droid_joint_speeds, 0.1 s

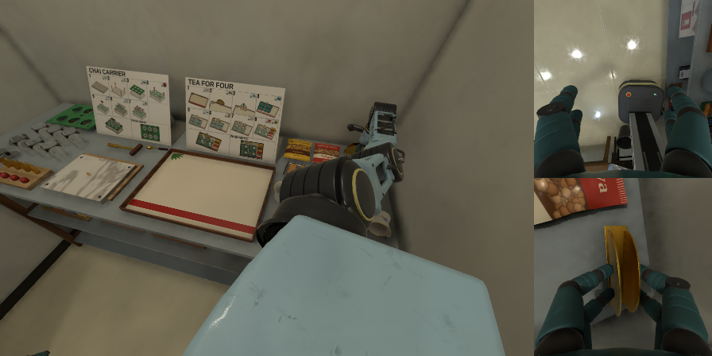R joints -40 51 87 39 40 -71 7, -41 -840 840, -3 -31 -95, -9 -95 31, 22, tips 19 -19 131, 19 19 131, -19 19 131, -19 -19 131. L joints 57 44 -64 106 -112 98 -35, 454 175 898, 0 0 -100, 0 -100 0, 112, tips 19 66 131, 19 -66 131, -19 -66 131, -19 66 131. Torso joints 703. Base. Head -67 49. Camera 83 -73 1401, 26 -60 -75, -92 -40 0

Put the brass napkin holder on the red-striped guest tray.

[0.00, 0.00, 0.00, 0.01, 0.00, 0.00, 0.00, 0.95, 0.000, 0.000, 0.000, 0.000, 0.000, 0.000, 0.000, 0.000, 0.000, 0.000, 0.011, 0.003, 0.00, 0.00, 0.00, 0.00, 0.00, 0.00, 0.00, 0.00, 0.000, 0.000, 0.000, 0.000, 0.000, 0.000, 0.000, 0.000, 0.000, 0.000, 0.000, 0.000, 0.000, 0.000, 0.000, 0.00, 0.00, 0.00]
